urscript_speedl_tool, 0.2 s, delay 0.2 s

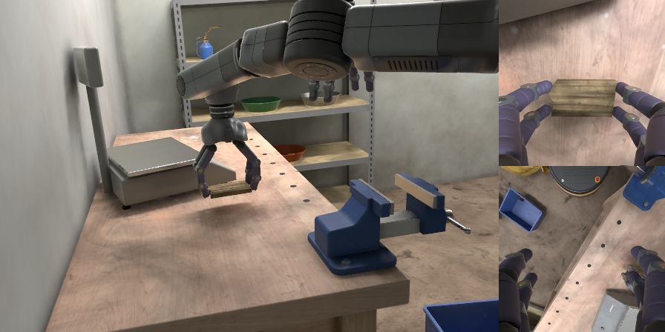R 222 170 1147, 0 100 0, -73 0 -69, 151, tips 22 -87 176, 22 87 176, -22 87 176, -22 -87 176. L -80 388 1105, 0 100 0, 96 0 27, 97, tips 22 61 176, 22 -56 176, -22 -61 176, -22 61 176. Camera 447, -2 29 96, 100 6 0

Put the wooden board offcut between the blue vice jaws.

speedl(in_tool([0.000, 0.000, 0.000, 0.00, 0.00, 0.00]), a=5) # right
rq_move(0) # right
set_thumb([0.000, 0.000, 0.000]) # right
set_index([0.000, 0.000, 0.000]) # right
set_middle([0.000, 0.000, 0.000]) # right
set_ring([0.000, 0.000, 0.000]) # right
speedl(in_tool([-0.164, 0.093, -0.119, -0.03, 0.00, -0.72]), a=5) # left
rq_move(116) # left
set_thumb([0.000, 0.000, 0.000]) # left
set_index([0.000, 0.000, 0.000]) # left
set_middle([0.000, 0.000, 0.000]) # left
set_ring([0.000, 0.000, 0.000]) # left
